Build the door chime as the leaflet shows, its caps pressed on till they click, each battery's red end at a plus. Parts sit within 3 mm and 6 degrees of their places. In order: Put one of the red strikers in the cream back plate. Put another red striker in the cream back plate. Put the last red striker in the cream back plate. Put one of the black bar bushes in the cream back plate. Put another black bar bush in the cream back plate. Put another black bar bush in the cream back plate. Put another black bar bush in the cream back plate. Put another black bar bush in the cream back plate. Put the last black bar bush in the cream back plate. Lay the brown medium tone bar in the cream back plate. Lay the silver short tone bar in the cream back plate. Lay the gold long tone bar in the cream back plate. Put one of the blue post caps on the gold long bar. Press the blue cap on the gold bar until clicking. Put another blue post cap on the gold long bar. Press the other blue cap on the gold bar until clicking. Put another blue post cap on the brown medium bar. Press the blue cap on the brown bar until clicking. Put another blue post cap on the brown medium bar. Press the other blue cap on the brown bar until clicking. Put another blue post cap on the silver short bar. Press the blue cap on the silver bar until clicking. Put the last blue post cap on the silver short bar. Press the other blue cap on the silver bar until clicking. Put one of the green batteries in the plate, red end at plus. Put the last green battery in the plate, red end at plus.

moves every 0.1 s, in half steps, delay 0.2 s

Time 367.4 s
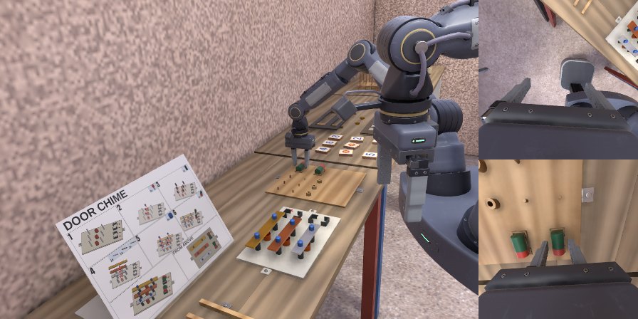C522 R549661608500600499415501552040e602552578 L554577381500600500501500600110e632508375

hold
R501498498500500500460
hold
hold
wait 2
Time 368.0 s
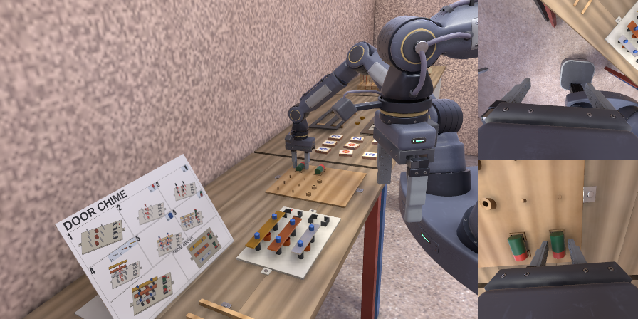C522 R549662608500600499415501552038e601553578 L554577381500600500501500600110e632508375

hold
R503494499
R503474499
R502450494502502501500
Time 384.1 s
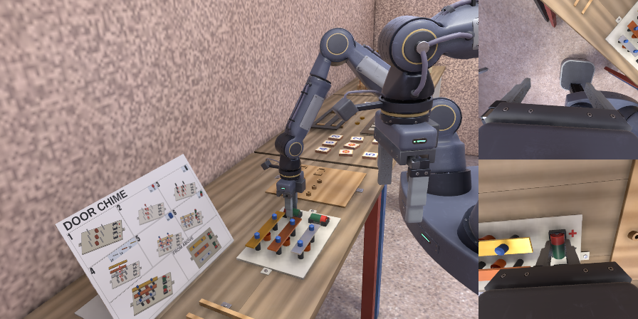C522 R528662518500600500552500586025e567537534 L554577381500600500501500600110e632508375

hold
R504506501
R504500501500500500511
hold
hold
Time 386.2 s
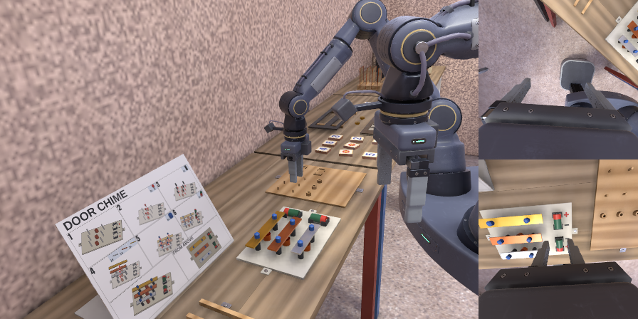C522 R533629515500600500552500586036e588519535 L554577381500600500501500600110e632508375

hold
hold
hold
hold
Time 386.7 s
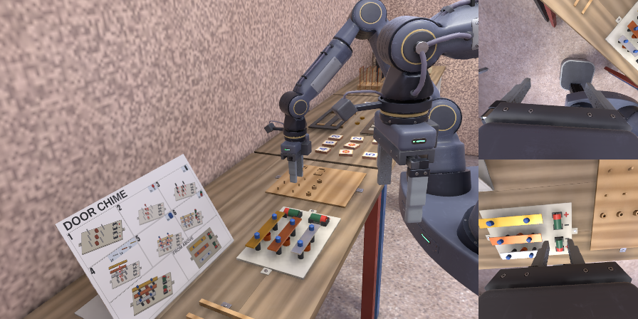C522 R533629515500600500552500586036e588519535 L554577381500600500501500600110e632508375

done
